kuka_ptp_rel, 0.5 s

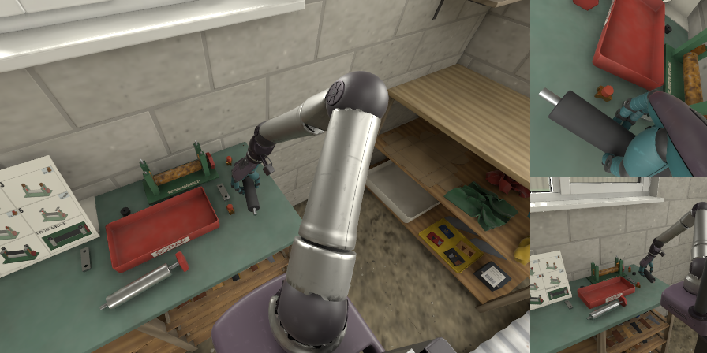R joints 44 53 34 94 -3 40 -93, 511 -91 74, -6 -20 -98, 26 94 -21, 34, tips 15 23 124, 23 72 125, 6 72 125, -10 42 56, -22 42 51. Torso joints 763. Base. Camera 10 116 803, 55 -30 -78, -47 -88 0

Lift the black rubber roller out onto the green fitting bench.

PTP_REL {A1 -0.80, A2 4.91, A3 -1.53, A4 -1.01, A5 -1.31, A6 -3.53, A7 -1.13}
GRIP(19.7)
SET_thumb({thumb_x -1.0, thumb_y 0.6, thumb_z -0.7})
